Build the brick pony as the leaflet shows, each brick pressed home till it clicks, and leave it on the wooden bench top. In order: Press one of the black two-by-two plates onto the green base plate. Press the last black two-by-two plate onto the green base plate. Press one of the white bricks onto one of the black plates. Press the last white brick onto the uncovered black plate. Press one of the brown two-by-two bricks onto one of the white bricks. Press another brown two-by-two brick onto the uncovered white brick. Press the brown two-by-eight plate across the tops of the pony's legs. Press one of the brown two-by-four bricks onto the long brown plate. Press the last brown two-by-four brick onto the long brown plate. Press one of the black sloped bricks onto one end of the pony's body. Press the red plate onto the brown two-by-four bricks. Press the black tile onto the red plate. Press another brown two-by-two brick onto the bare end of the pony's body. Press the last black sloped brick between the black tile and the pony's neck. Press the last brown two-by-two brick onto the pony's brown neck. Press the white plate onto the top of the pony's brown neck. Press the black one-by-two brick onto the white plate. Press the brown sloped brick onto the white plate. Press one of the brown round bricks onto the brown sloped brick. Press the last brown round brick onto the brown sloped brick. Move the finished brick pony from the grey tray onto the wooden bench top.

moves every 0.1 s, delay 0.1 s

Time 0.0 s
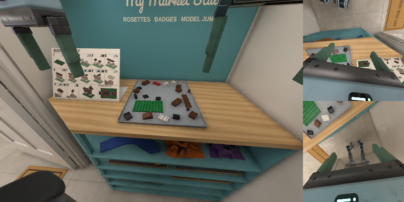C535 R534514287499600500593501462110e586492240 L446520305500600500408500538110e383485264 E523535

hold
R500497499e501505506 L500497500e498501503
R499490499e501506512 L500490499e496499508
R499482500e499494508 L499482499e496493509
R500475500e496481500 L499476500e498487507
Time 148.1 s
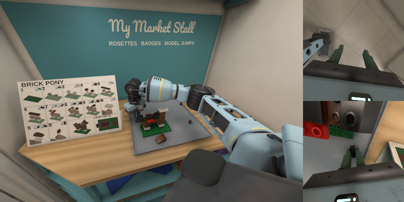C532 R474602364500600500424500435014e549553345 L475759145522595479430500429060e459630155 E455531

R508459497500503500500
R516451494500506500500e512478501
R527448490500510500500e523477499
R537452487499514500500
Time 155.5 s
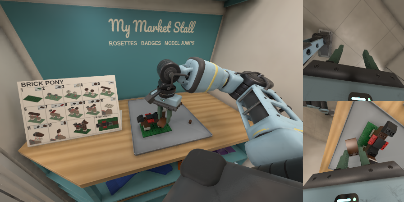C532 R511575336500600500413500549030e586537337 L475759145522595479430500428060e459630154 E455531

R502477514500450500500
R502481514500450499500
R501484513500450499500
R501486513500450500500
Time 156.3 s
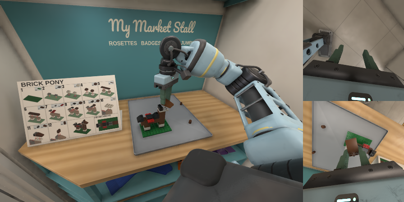C532 R512559347500600499444499417030e583534337 L475759145522595479430500428060e459630154 E455531

R502500513500451500500
R502507513500453499500
R502517510500461500500
R501525507500472500500
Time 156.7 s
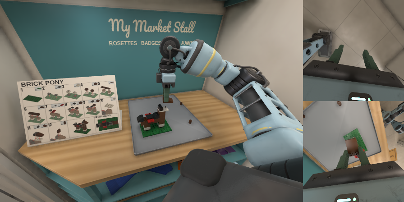C532 R513560353500600500510500400030e582535338 L475759145522595479430500428060e458630153 E455531

R501522504500485500500
R501515501500494500500
R500507500500498500500
hold
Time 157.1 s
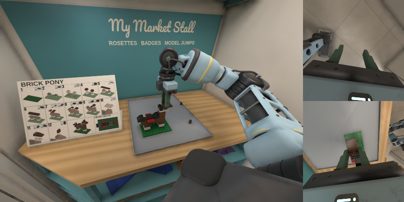C532 R513569354500600500530500404030e584538338 L475759145522595479430500428060e458630153 E455531

hold
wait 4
R497501499
R495501498
R497501499
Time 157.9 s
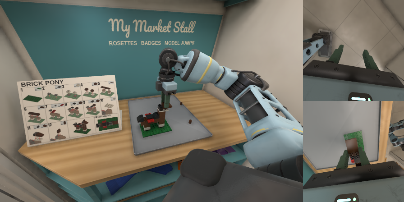C532 R512569354500600500530500405030e584538338 L475759145522595479430500428060e458630153 E455531

R499502500
R500503500
R500504500
R500506500
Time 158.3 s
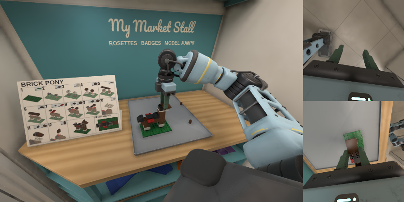C532 R512570354500600500530500405030e583538338 L475759145522595479430500428060e458630153 E455531

R500509500
R501512500
R501513501499500499500
R501514501
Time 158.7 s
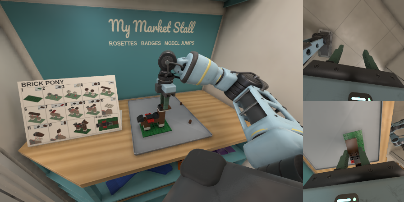C532 R512571354499600500530500404030e584539338 L475759145522595479430500429060e458630154 E455531

hold
hold
R501507500
R500501500500500499512
R500500500
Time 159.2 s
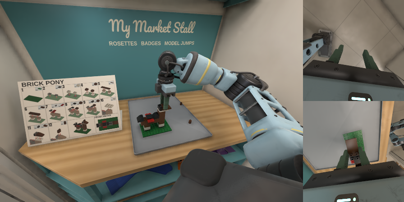C532 R512571354499600500530500404030e584539338 L475759145522595479430500428060e458630154 E455531

hold
R500499499
hold
hold
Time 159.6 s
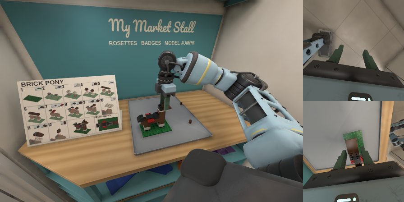C532 R512571354500600500530500404042e584539338 L475759145522595479430500428060e458630153 E455531

hold
R502490503e501494499
R505482508
R515486522
R526498536500501500487
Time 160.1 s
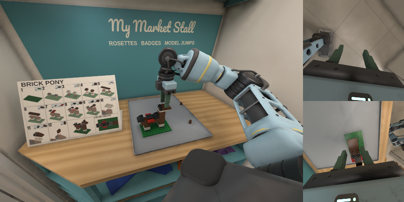C532 R513567355500600500530500404042e583537338 L475759145522595479430501429060e459630154 E455531

R533512545
R536521548
R536525548
R535526549500501499500
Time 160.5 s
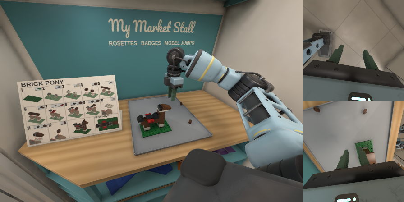C532 R525570373499600499529500404029e588540336 L475759145522595479430500429060e459630154 E455531

R535527549e499503501
R535527548e495501502
R533525546
R529525541501501499500
